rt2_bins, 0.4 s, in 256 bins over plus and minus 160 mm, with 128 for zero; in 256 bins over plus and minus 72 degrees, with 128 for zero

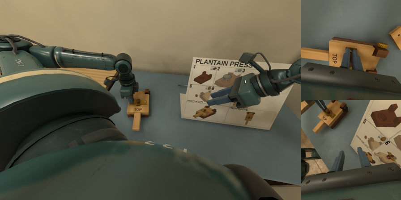R 435 48 188, -6 59 -80, 100 7 -2, 38. L 284 364 68, 0 0 -100, 79 61 0, 7. Base. Head 42 48. Camera 88 53 466, 50 45 -74, 67 -74 0

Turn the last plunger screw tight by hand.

0 128 128 128 128 128 128 167 128 128 128 128 128 41 255 128 128 128 128 128
